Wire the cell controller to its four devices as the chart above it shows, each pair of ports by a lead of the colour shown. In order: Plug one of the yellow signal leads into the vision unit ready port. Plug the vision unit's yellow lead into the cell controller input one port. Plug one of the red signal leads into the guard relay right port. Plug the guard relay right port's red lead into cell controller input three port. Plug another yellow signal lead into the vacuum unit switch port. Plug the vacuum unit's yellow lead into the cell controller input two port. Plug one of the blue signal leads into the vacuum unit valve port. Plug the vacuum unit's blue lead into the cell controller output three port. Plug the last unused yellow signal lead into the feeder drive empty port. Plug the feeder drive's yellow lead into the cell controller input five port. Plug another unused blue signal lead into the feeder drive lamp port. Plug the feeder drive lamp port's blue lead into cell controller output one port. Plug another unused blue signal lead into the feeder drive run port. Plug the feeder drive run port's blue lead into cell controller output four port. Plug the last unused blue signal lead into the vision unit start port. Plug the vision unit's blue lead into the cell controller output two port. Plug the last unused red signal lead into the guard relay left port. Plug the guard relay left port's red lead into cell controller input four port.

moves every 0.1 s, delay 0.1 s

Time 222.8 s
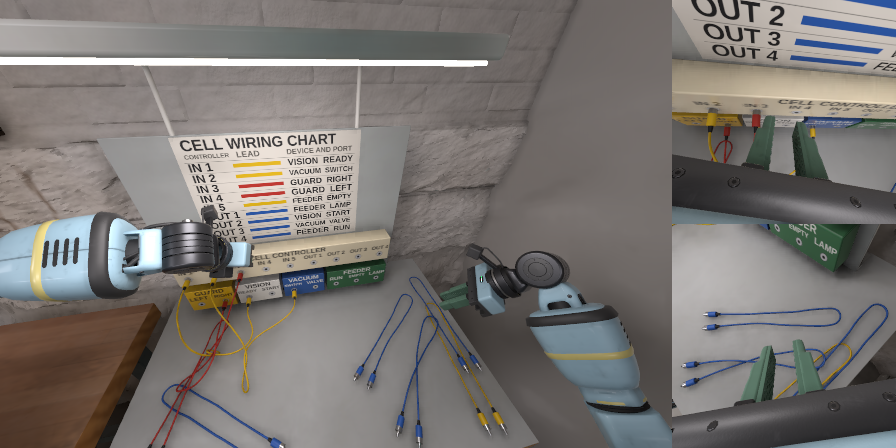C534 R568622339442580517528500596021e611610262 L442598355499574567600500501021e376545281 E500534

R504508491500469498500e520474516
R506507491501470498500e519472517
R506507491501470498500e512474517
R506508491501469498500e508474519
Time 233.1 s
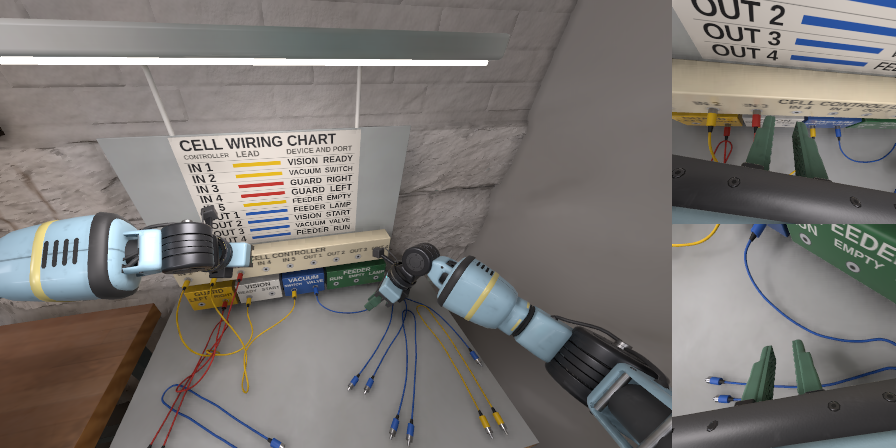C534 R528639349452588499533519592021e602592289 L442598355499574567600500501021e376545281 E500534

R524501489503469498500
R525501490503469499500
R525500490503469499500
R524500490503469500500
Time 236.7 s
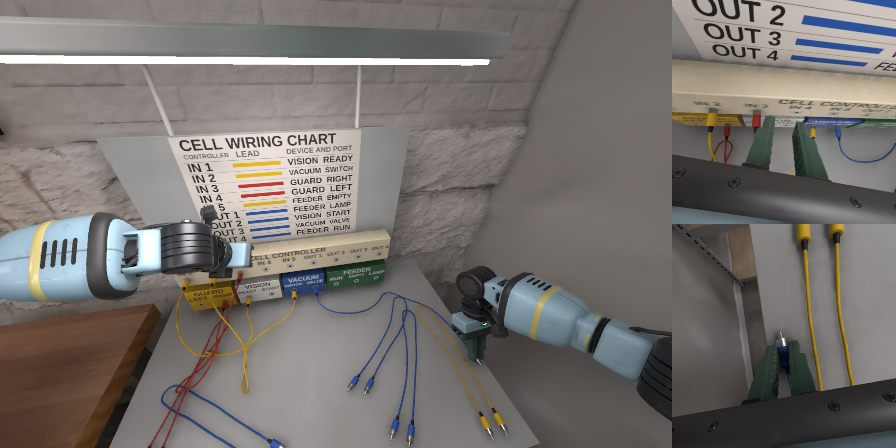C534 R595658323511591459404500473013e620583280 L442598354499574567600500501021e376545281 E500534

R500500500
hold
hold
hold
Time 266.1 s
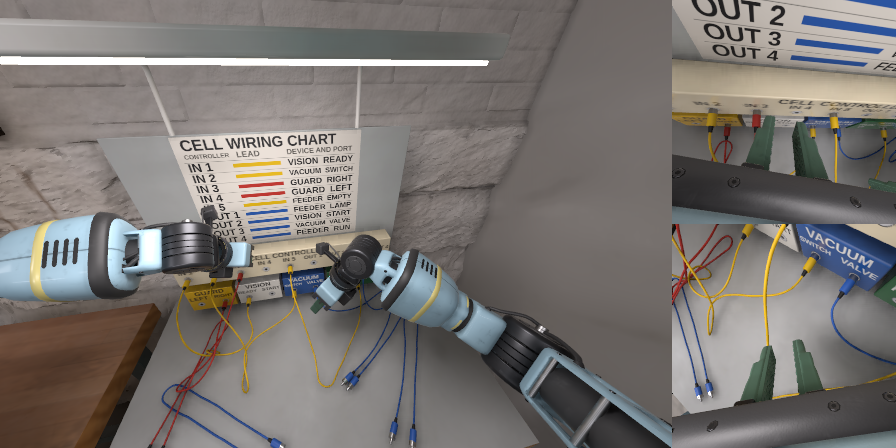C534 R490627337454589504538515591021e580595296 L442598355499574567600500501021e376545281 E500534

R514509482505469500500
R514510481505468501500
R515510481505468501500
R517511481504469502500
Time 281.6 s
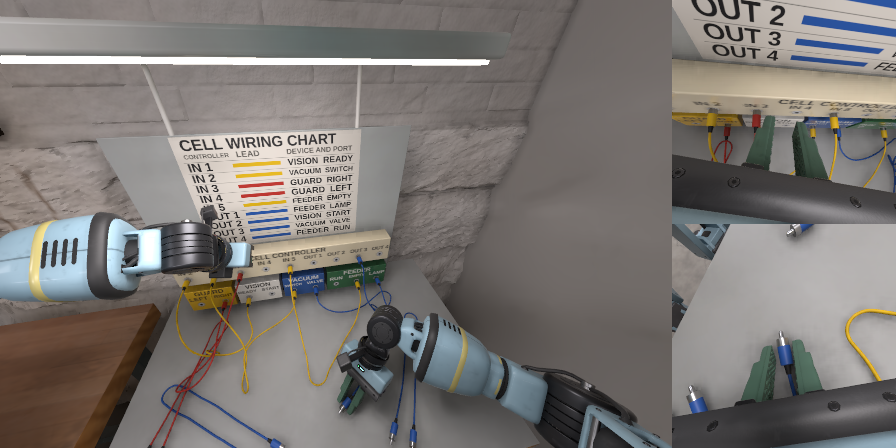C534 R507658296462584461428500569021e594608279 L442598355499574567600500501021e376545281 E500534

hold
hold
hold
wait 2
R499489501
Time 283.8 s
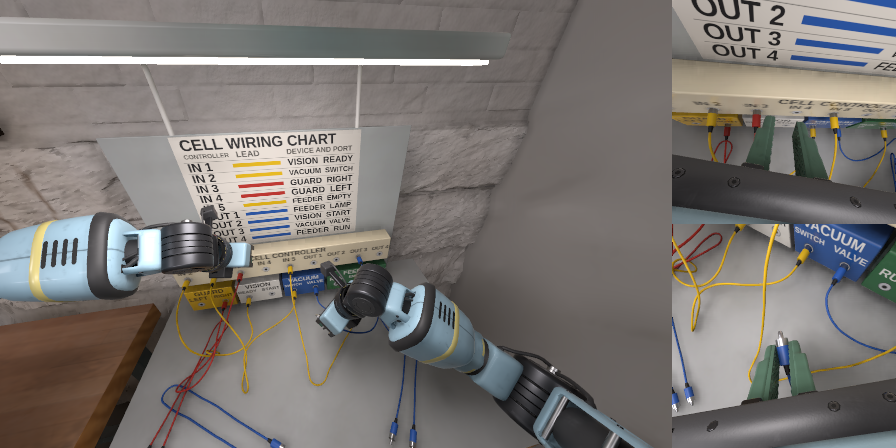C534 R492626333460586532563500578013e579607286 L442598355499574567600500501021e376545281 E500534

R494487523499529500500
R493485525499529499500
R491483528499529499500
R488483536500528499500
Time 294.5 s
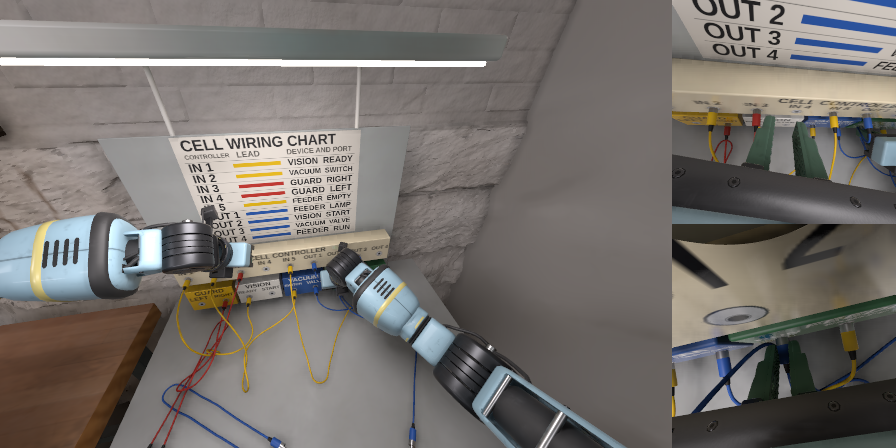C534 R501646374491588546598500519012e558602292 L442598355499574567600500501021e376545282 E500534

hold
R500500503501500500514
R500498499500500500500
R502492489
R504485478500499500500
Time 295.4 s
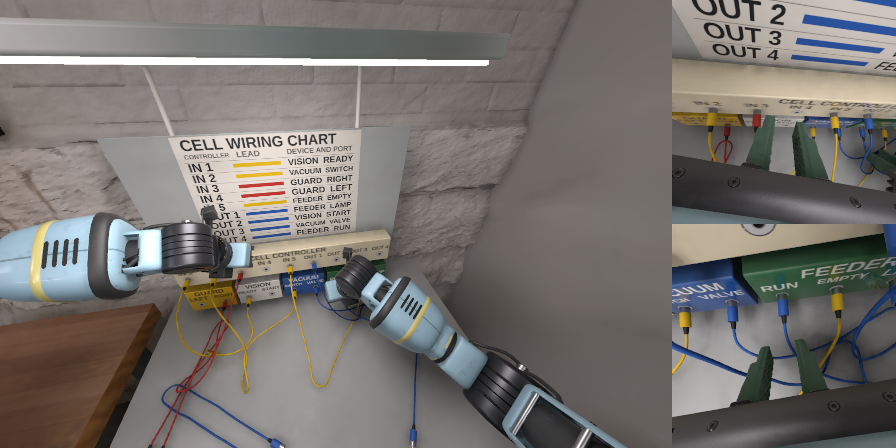C534 R505638353481588543591500540026e575609285 L442598355499574567600500501021e376545281 E500534

R511495458499469499500
R511497464499468499500
R511497468499468499500
R511497470499468500500
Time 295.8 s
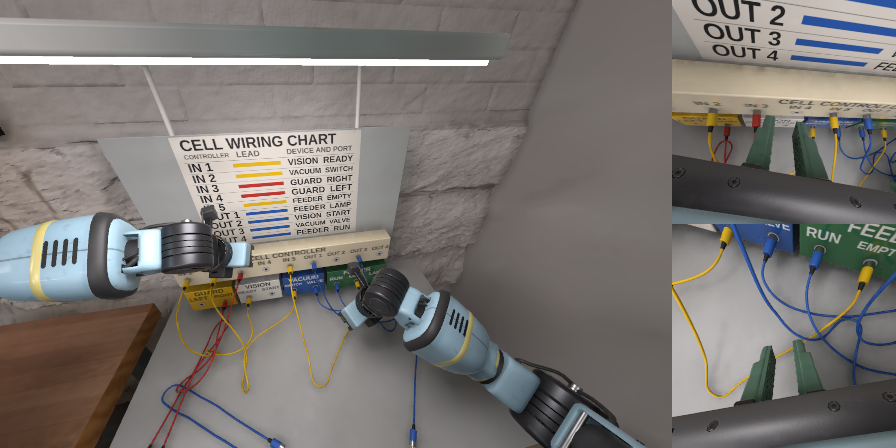C534 R510636337466589530564499577021e591609280 L442598355499574567600500501021e376545281 E500534

R511497472499468500500
R511498473499468499500
R510498474499467499500
R510497474500468500500
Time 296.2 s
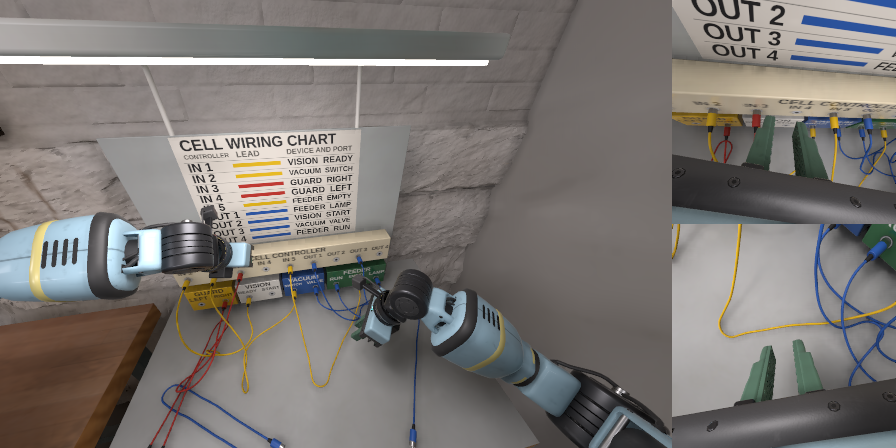C534 R515636325457590510521499598021e601604279 L442598355499574567600500501021e376545281 E500534

R511497474500468500500
R512498474500468499500
R513498474500469499500
R514498473500469499500
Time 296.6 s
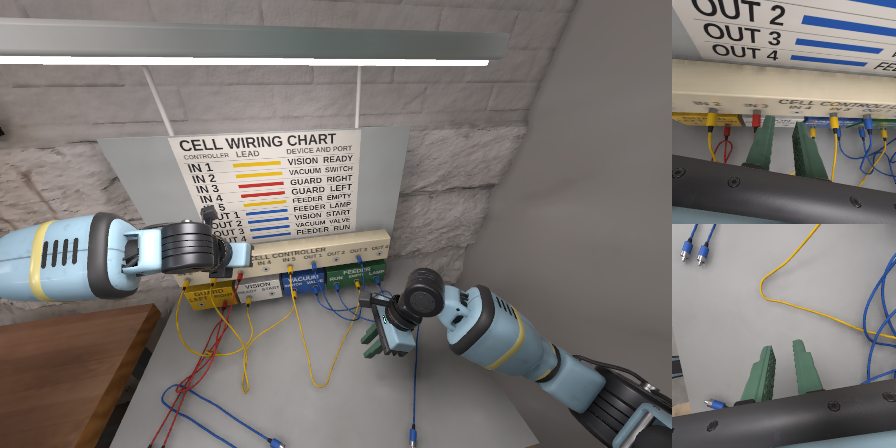C534 R520634314457590490475499597021e607600278 L442598355499574567600500501021e376545281 E500534

R517500472500468499500
R519502471500468499500
R523504469500469499500
R527508466500469499500
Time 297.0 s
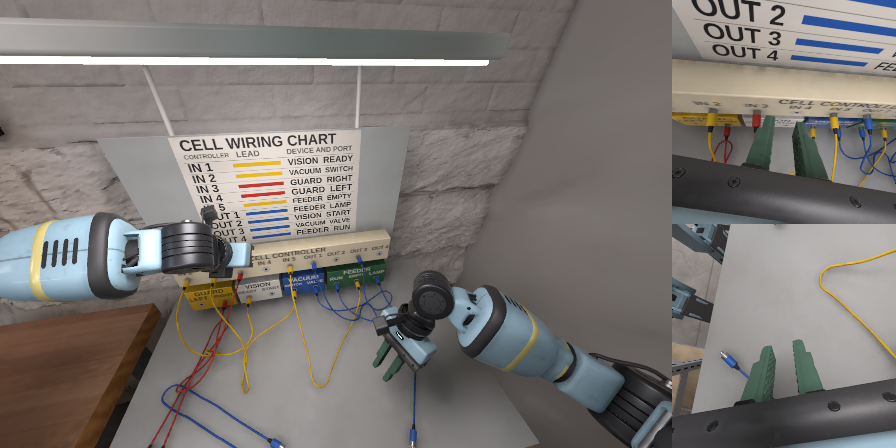C534 R529635301468590472433499574021e612597277 L442598355499574567600500501021e376545281 E500534

R532517464500471499500
R533525464500475499500
R523528475500483499500
R510527490500490500500
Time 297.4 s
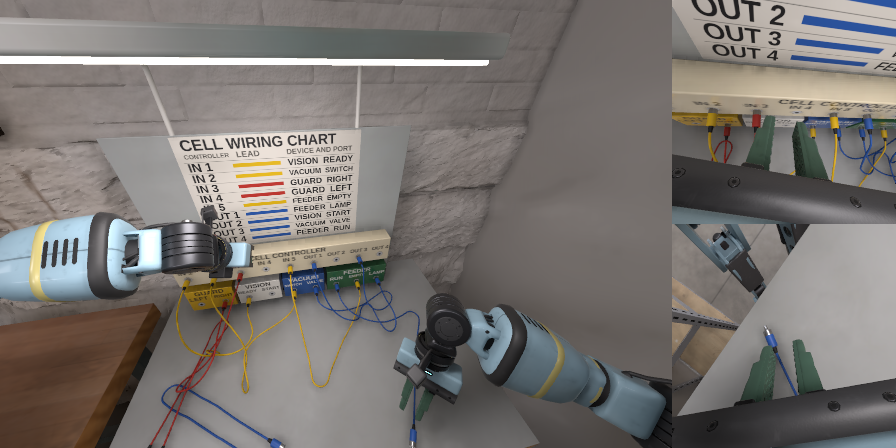C534 R541644287481591462411500546021e619596270 L442598355499574567600500501021e376545281 E500534

R502518498
hold
hold
hold
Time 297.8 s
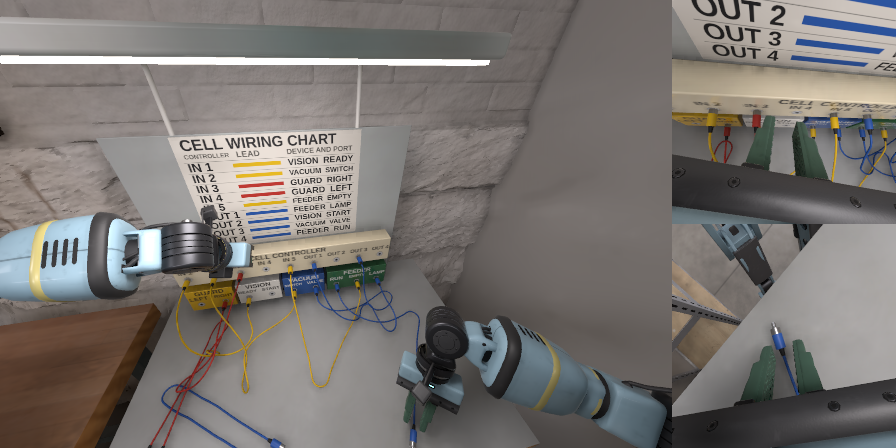C534 R542649287482590461410500543021e619598269 L442598355499574567600500501021e376545281 E500534

hold
R500511492501494499500
R500521485501488499500
R500522488500491500500
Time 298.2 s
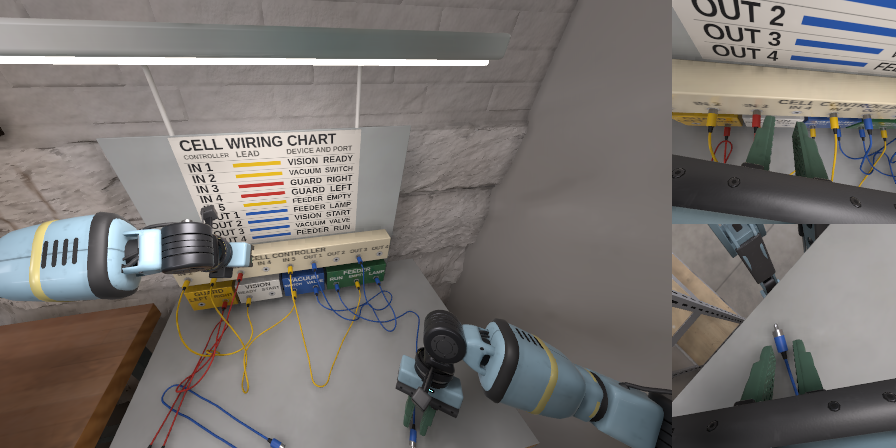C534 R542653283486591461406500534021e618599269 L442599355499574567600500501021e376545281 E500534

R500517496500497500500
R500510499
hold
R500500500
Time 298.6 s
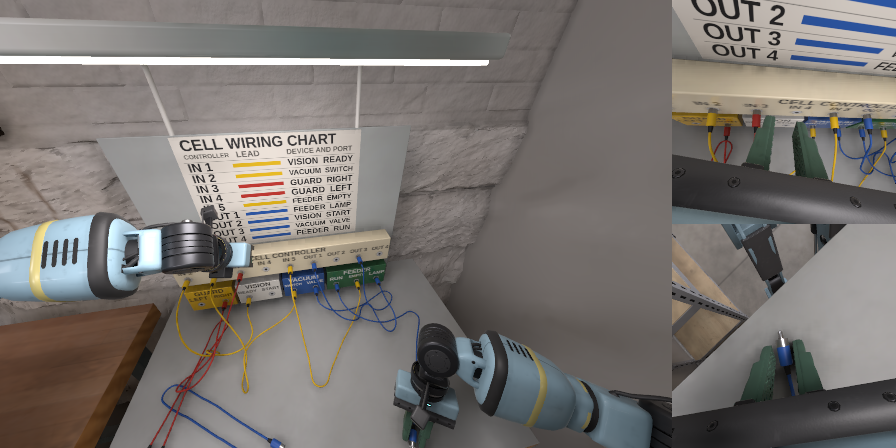C534 R542658282487591460405500532021e617601268 L442598355499574567600500501021e376545281 E500534

R500500500500500500479
hold
hold
hold
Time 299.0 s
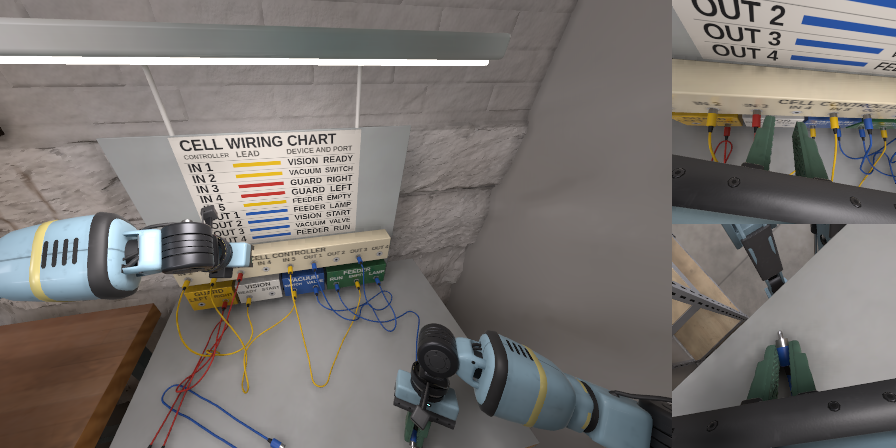C534 R542658282487591460405500532013e617601268 L442598355499574567600500501021e376545281 E500534

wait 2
R500490501
R500478504500502500500
R498469519500510500500
R496465534500519500500
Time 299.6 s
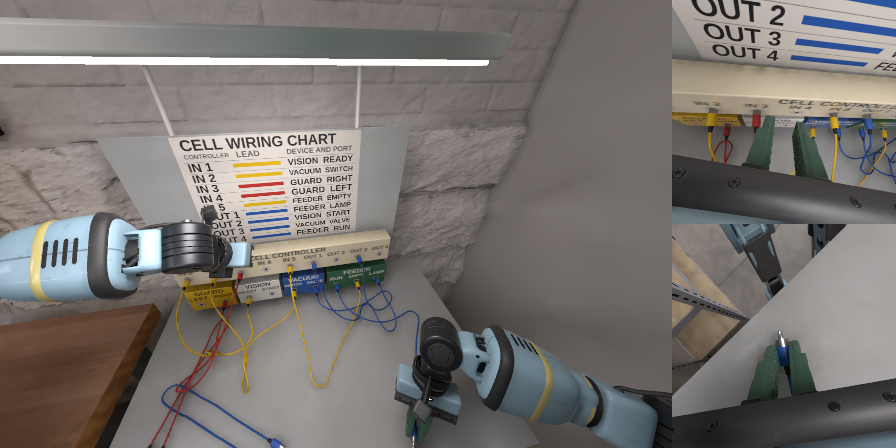C534 R541650286484591461407500538013e618598270 L442598355499574567600500501021e376545281 E500534

R496470541500525500500
R496478541500528500500
R496484537500529500500
R496486534501530500500
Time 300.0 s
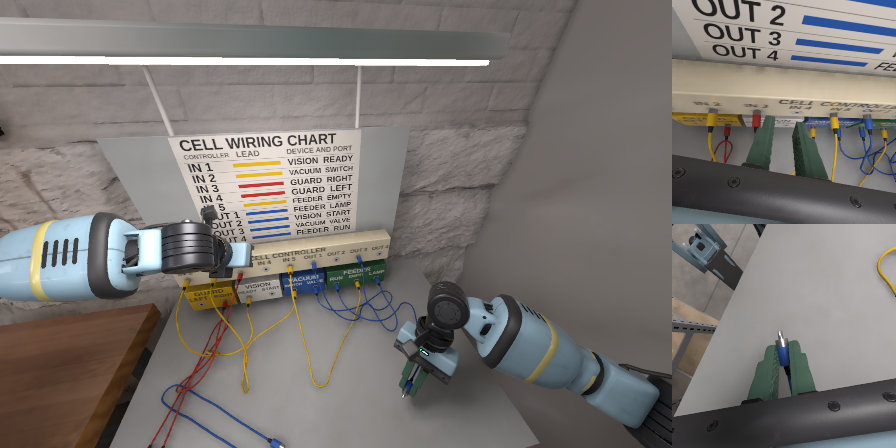C534 R539639303471591471430501571013e617595274 L442599355499574567600500501021e376545281 E500534

R497488530501530500500
R498489527500530500500
R498490526500530500500
R498490525500530500500
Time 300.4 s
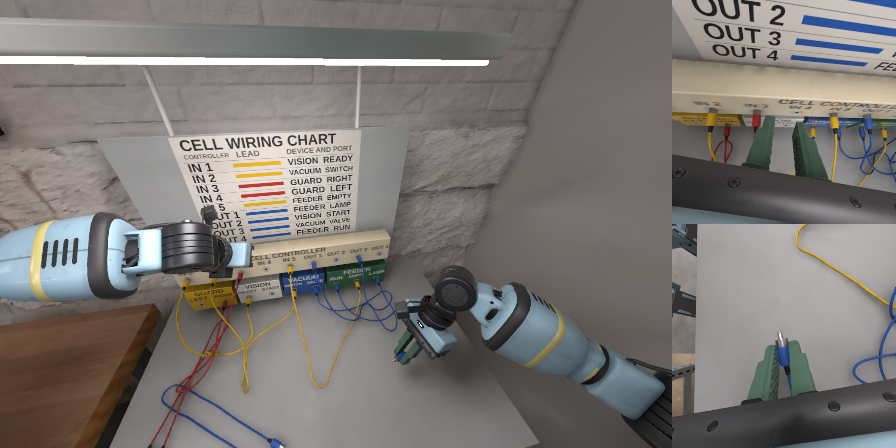C534 R538635315462591487468500595013e618595274 L442598355499574567600500501021e376545281 E500534

R499490524500530499500
R499491523500530499500
R499491523501530500500
R499491523500530500500
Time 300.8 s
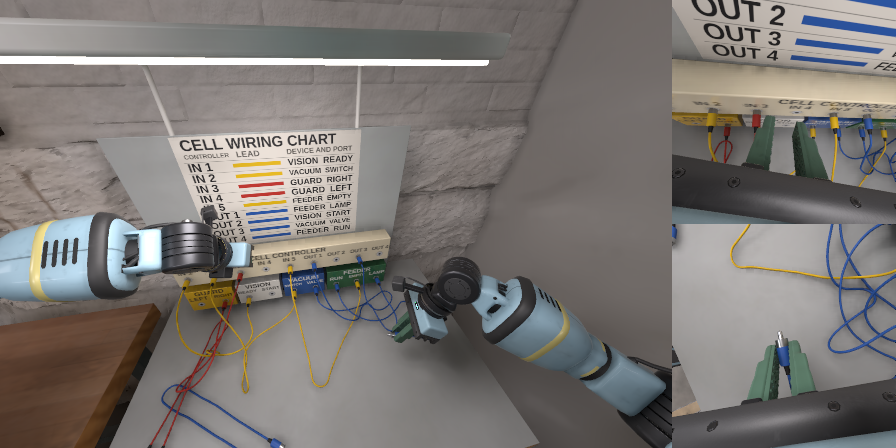C534 R537631325461592505513500599013e617595274 L442598355499574567600500501021e376545281 E500534

R500490524500530500500
R500490525500530499500
R500490525499530499500
R501490525499530500500
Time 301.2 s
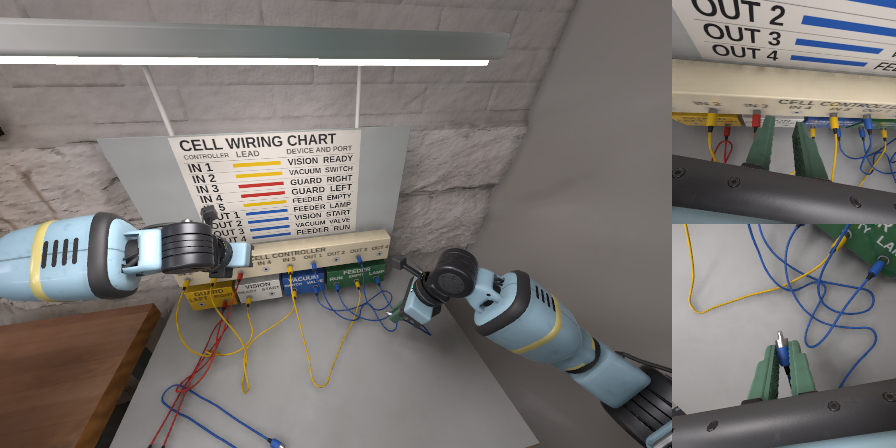C534 R537626336468592521555500584013e612596278 L442598355499574567600500501021e376545281 E500534

R501488527500530500500
R501488529500530499500
R500486534499529499500
R500485538499529500500
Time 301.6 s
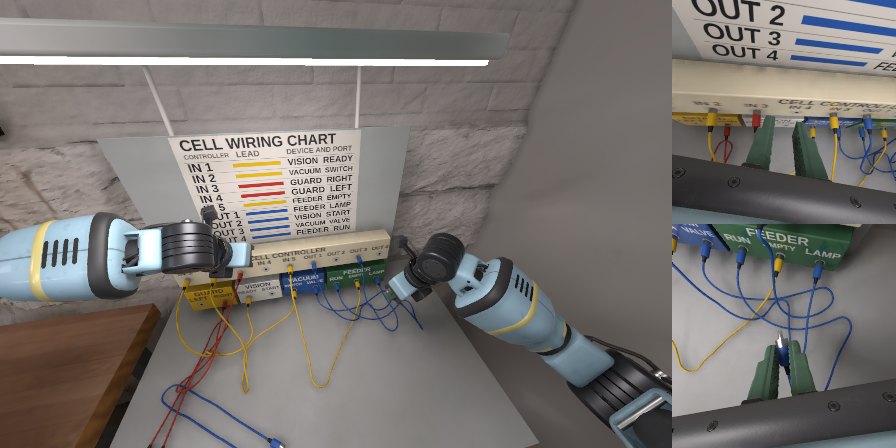C534 R537621349480593532586500552013e604596285 L442598355499574567600500501021e376545281 E500534

R499486545500527500500
R498491549500523499500
R497500541500515499500
R497507528500506500500
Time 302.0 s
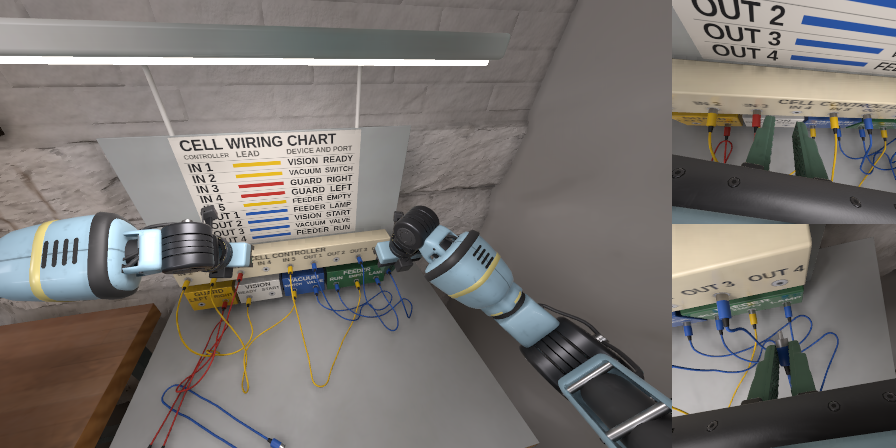C534 R537617368493593536598500520013e590591295 L442598355499574567600500501021e376545281 E500534

R498507514
R500502504501500500500
hold
hold
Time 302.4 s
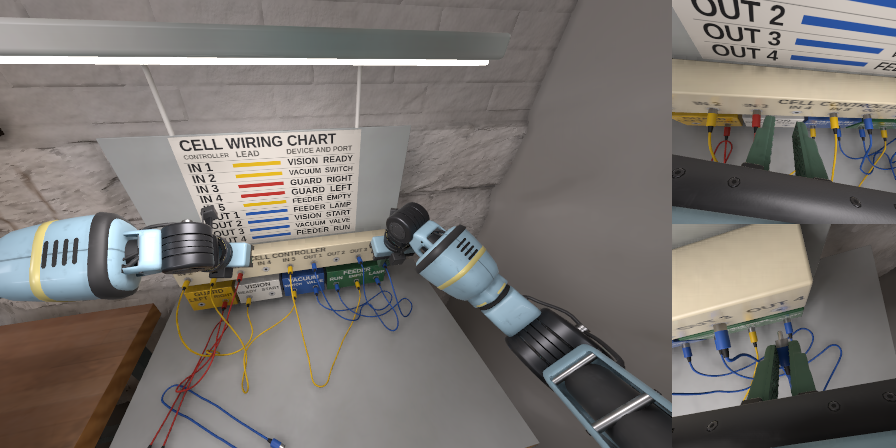C534 R536619372493593537598500519013e588591296 L442598355499574567600500501021e376545281 E500534

R500502509
R501503516
R500502517
R498501514
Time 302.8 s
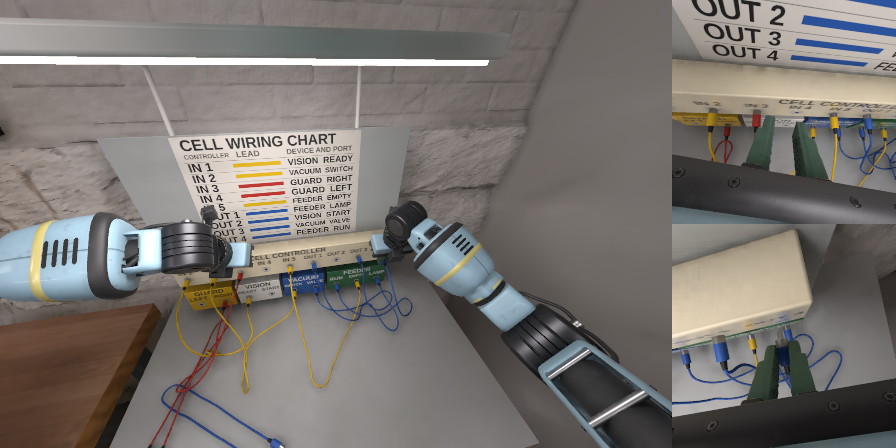C534 R536620377493593537598500519013e585589298 L442598355499574567600500501021e376545281 E500534

R497499512
R497500511
R498500510
hold
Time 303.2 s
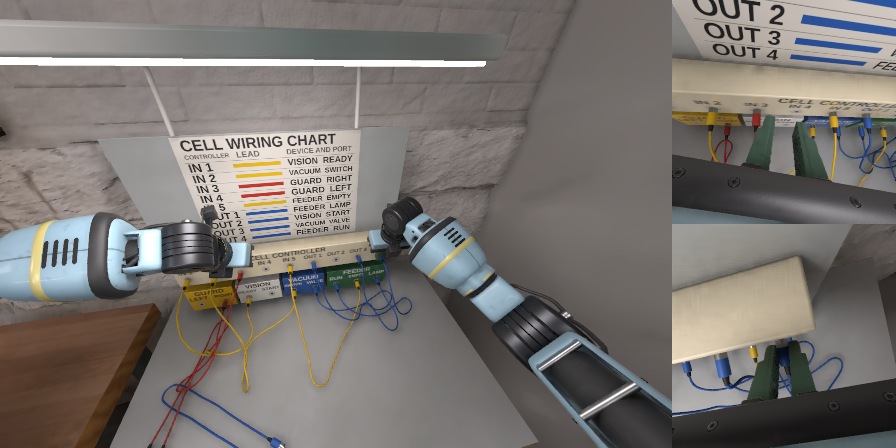C534 R535619381493593536598500519013e582587301 L442598355499574567600500501021e376545282 E500534

hold
R499501503501500500515 L504507491
R500499499500500500513 L508514479499501500500
R502492493e509498499 L513522465498508500500e494507493
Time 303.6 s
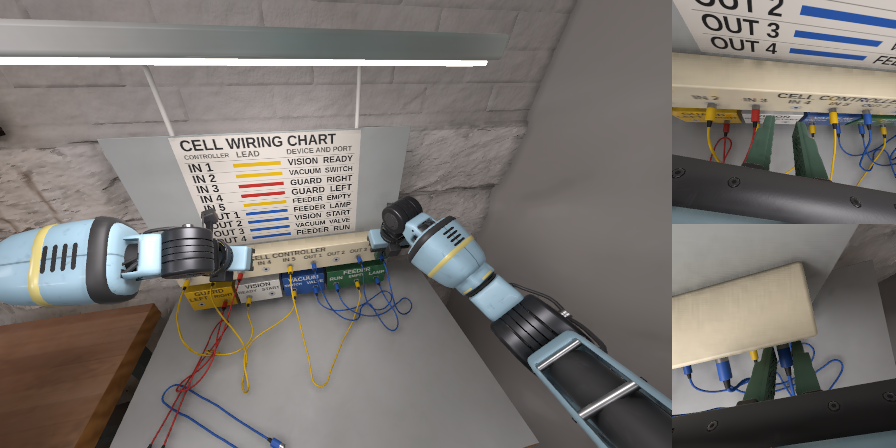C534 R535619381493593535598500519026e582587300 L444601350500575566600500500021e376547281 E500534

R506483485 L517526455498516500500e489508487
R515475477504502501500 L519526454497523500500e487509483
R523474472509505502500 L518524458496527501500e487507482
R529476473514508502500 L516521464495530502500e488503483
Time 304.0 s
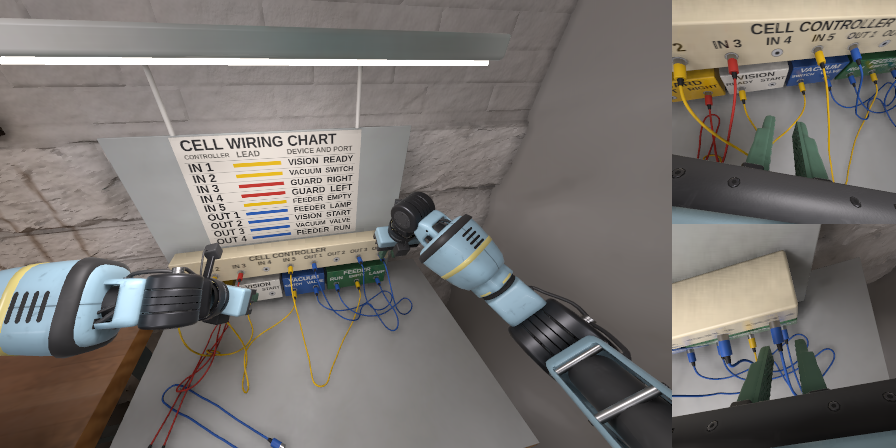C534 R541610372493591542599500516026e593588296 L452612332519578560595500470021e371550275 E500534

R531480474518510502495 L514518469495530502500e490500486
R532481474518510501500 L513516472496530502500e493498490
R532481473516508501500 L512515473496530502500e496495494
R527484477510505500500 L510513474497530503500e499493498
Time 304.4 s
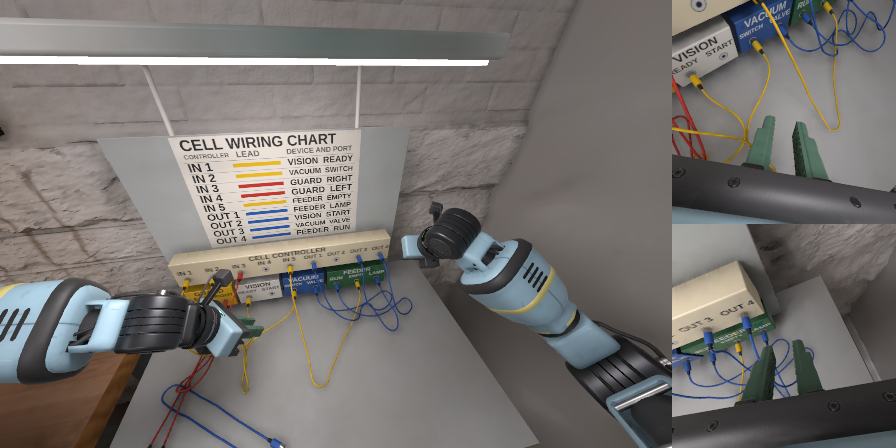C534 R555601360498577564600500503021e611592283 L458620319540582541572500431021e368549270 E500534

R519490483504502500500 L509513475497530503500e502492503
R509495492 L509514475497530504500
R503498498 L509514474498530504500e506500509
L509515472499531504500e507503510
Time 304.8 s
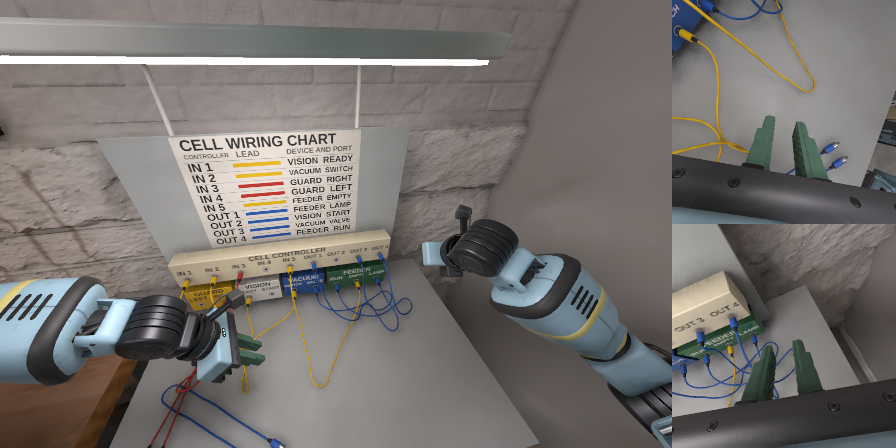C534 R560598355499574567600500501021e616591278 L462625307548586518535500406021e369547272 E500534

L508516470499531505500e510503514
L509517467499530505500e511509515
L510521464500529505500e513513517
L511530462501527504500
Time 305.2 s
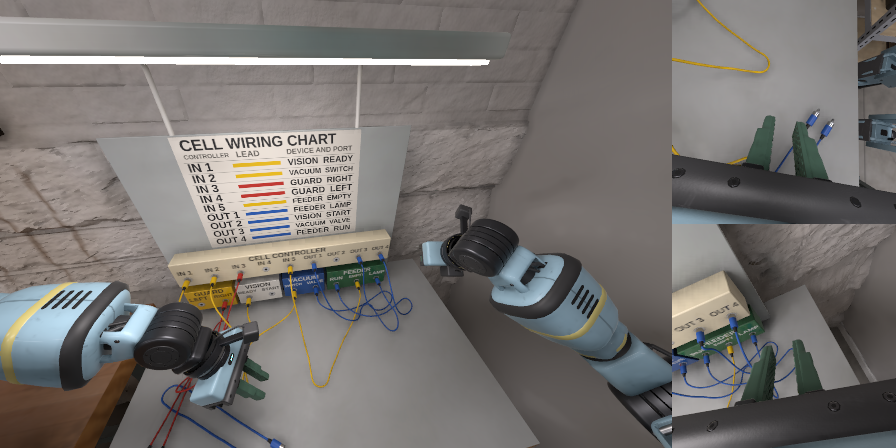C534 R560599355499575567600500501021e616591278 L466633293545589496491500400021e373551278 E500534

L510536465501524503500
L506535477500516502500e516524514
L502528491500508502500e508524504
L500516498
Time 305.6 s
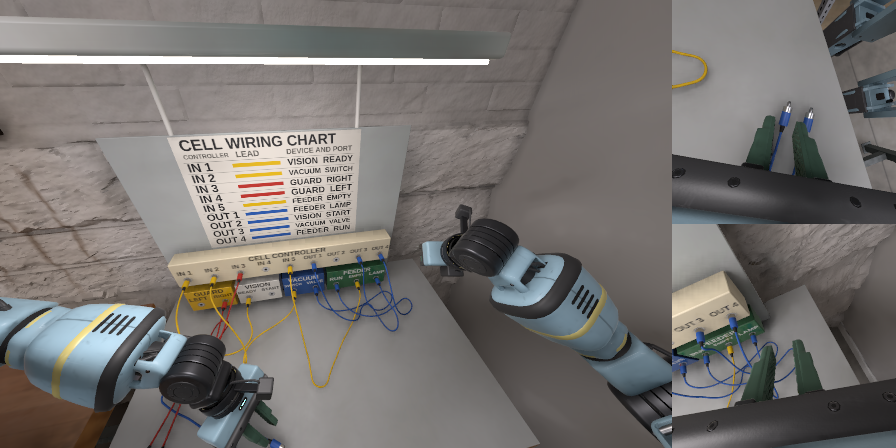C534 R560598355499575567600500501021e616591278 L469648283539591485466499406021e380560284 E500534

L500505500
hold
hold
L504511497500502499500
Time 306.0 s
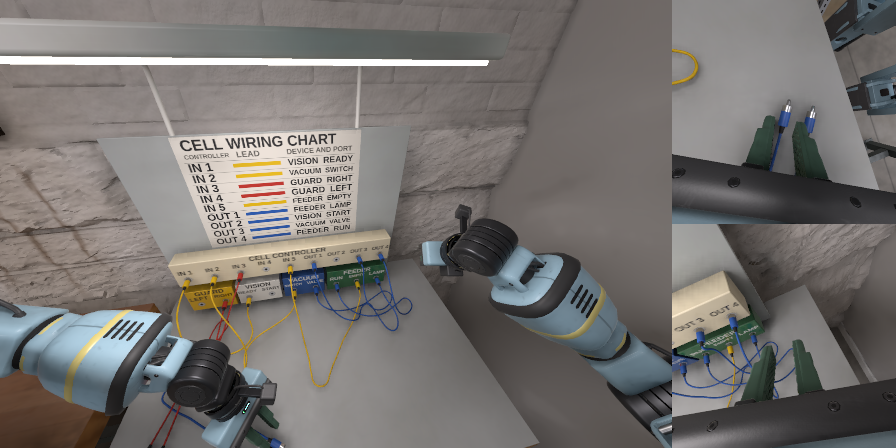C534 R560599356499575567600500501021e616591278 L469649283539591486466500406021e380562285 E500534

L508522495500505499500
L506524496
L503517499
L501509499
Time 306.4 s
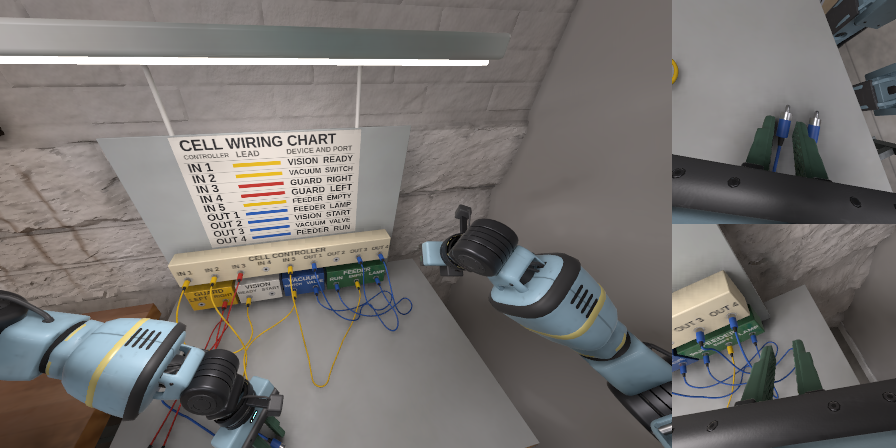C534 R560599355499575567600500501021e616591278 L471658281539591484462500408021e384567287 E500534

hold
hold
L500500500500500499479
hold
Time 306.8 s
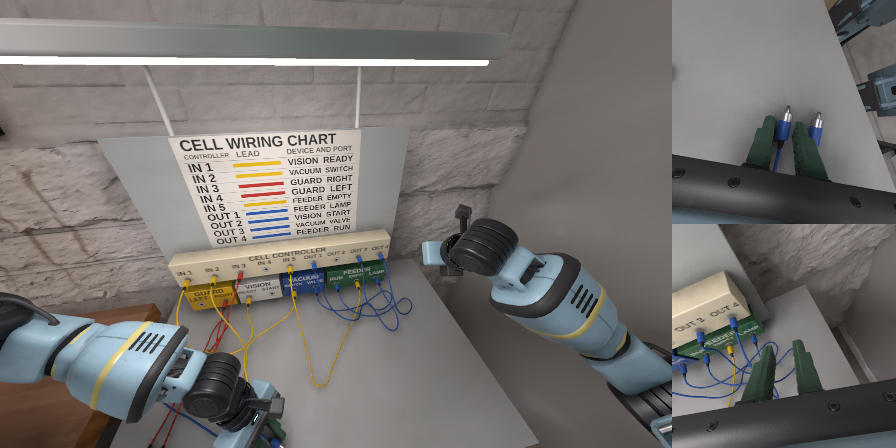C534 R560599356499575567600500501021e616591278 L471658281540590484462500408014e384568287 E500534

L499500500500500500500
hold
hold
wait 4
L500489500
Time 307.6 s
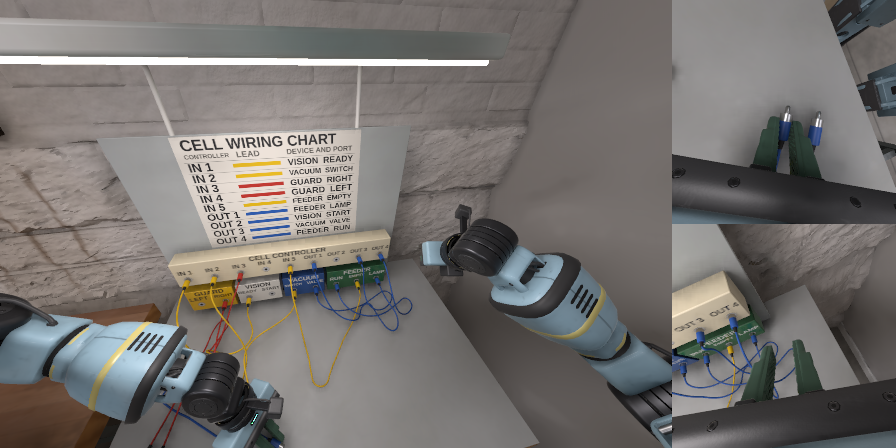C534 R560599356499575567600500501021e616591278 L471658281540590484462500408013e384568287 E500534

L500477503500498500500
R500500500 L498465514500491500500
L495458526500483501500
L493463536500477501500e486478490
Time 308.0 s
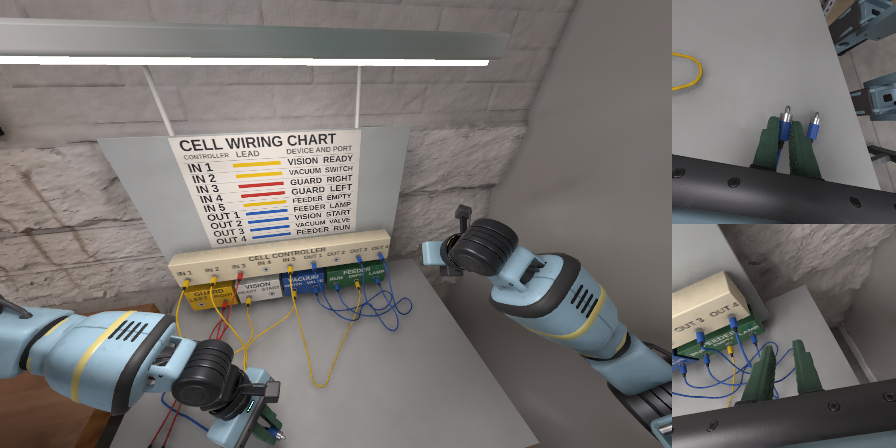C534 R560599356499575567600500501021e616591278 L470644287541591490475500403013e379560284 E500534

L492474541500473500500e490484491
L493482541500470500500
L493485537500470500500
L493487532500470501500
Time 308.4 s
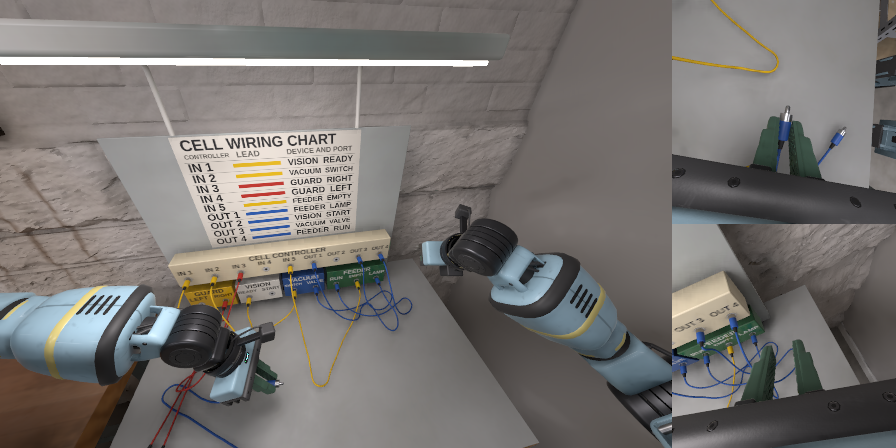C534 R560599356499575567600500501021e616591278 L467635304541591507517500401013e375556280 E500534

L493487529500469501500
L493488528500469500500
L493489527500470500500
L493491527500470501500
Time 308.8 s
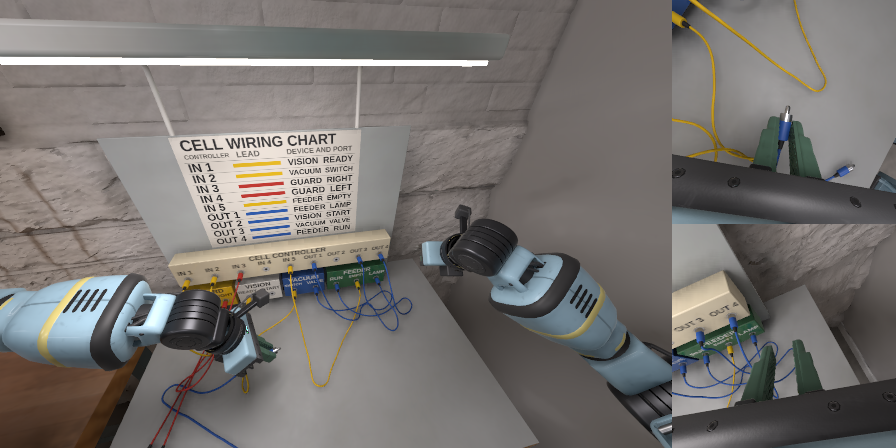C534 R560599356499575567600500501021e616591278 L464630316534591524559500419013e375556280 E500534

L493495527500469501500e509500510
L493503527500469500500
L493511525500469500500
L493521520499470500500
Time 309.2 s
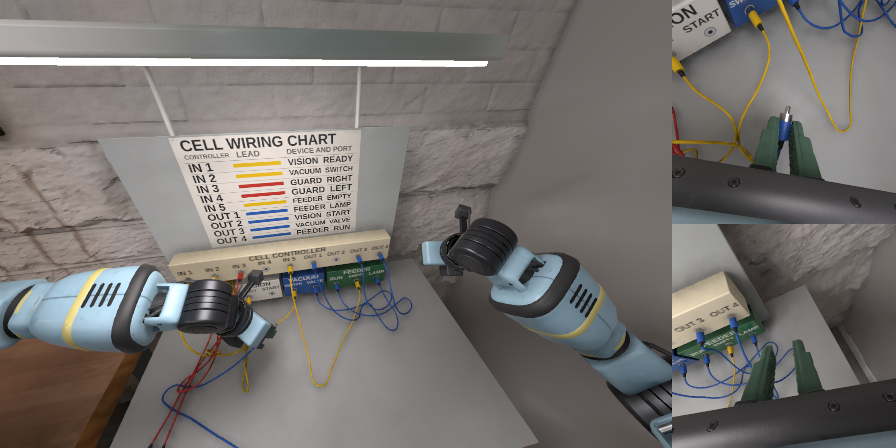C534 R560599356499575567600500501021e616591278 L460631328519591536589500454013e380559285 E500534

L494528517500470500500
L493532520500470500500
L492531527500471500500e522520514
L490523541500474500500e524512516
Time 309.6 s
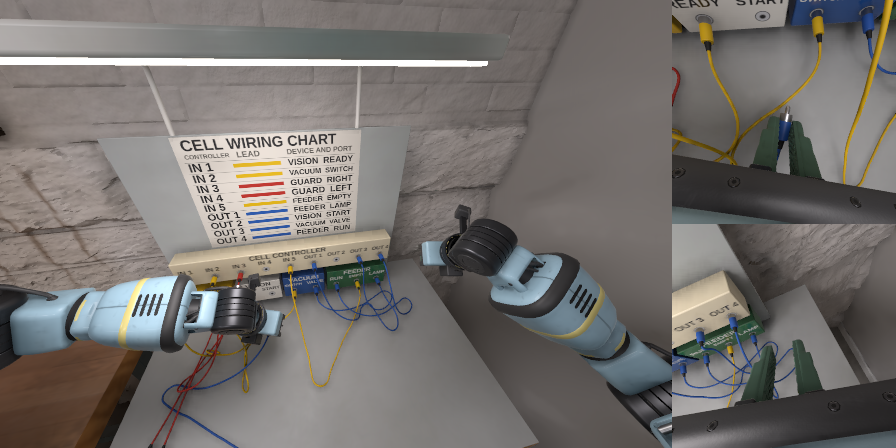C534 R560599356499575567600500501021e616592278 L457644337502592540600500497013e388568290 E500534

L489513550499478500500
L491504544500486500500
L494502531500494500500
L497500516
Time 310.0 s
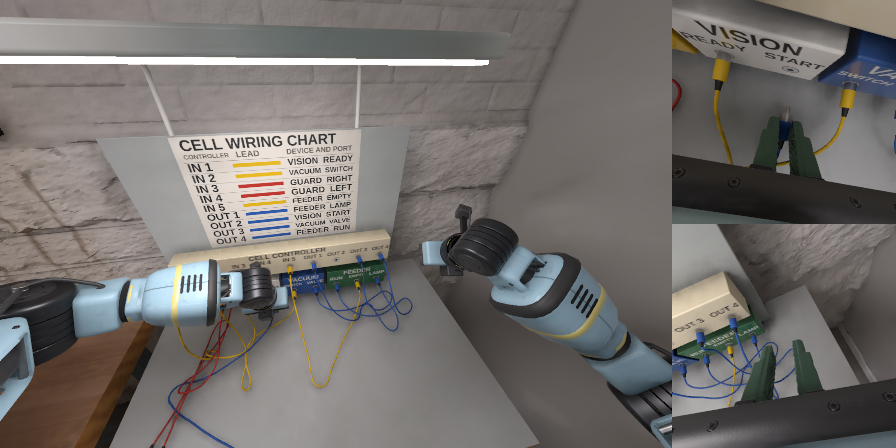C534 R560599356499575567600500501021e616591278 L453648355492592539598500519013e396571295 E500534

L499499505
hold
hold
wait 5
L496500508502500500500
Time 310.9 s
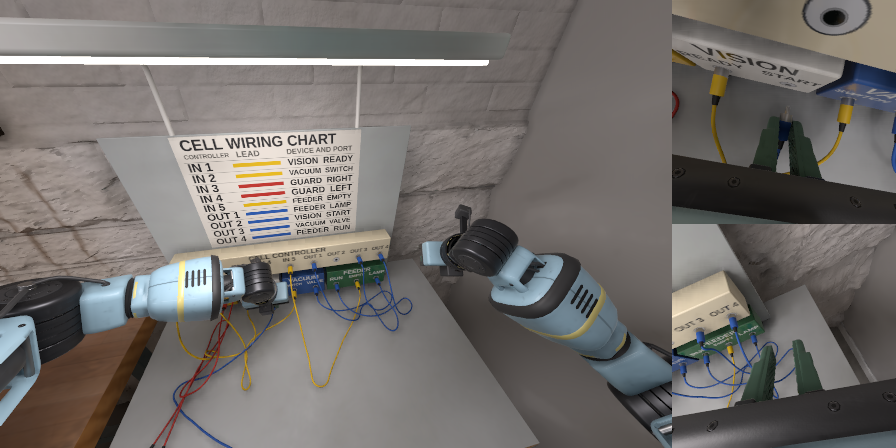C534 R560599356499575567600500501021e616591278 L453647356492592539598500519013e396571295 E500534

L492500515
L493500516502500500500
L496500514
L498500513e506497504
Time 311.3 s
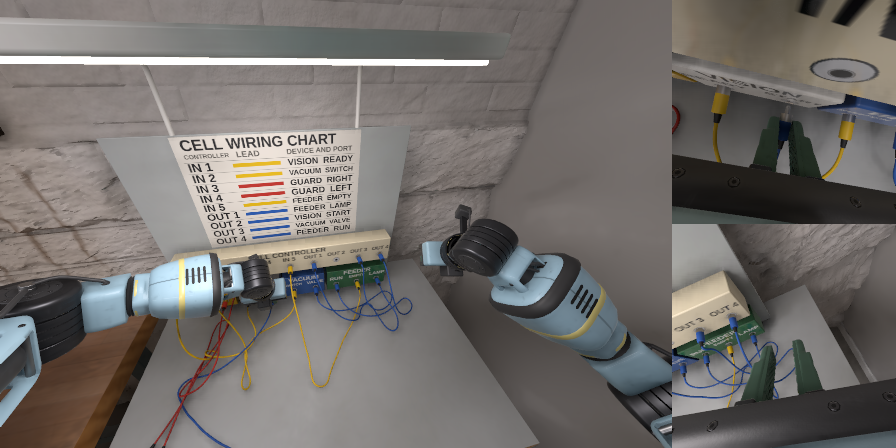C534 R560599356499575567600500501021e616591278 L450647362492591541598500519013e397571295 E500534

L498500513
L498500512
hold
hold
